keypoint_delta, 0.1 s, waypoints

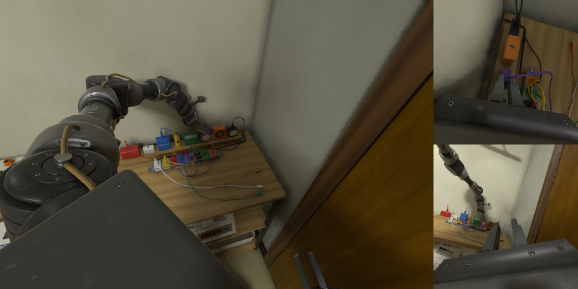R 228 562 132, -24 -38 90, 88 -48 3, 25. L -66 622 708, 48 86 15, 28 1 -96, 10. Base. Head 43 46. Camera 730, 0 72 69, 100 0 0

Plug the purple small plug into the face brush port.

R500500501501502501501501502 L501509503495500507501500489 B500500500 E497500
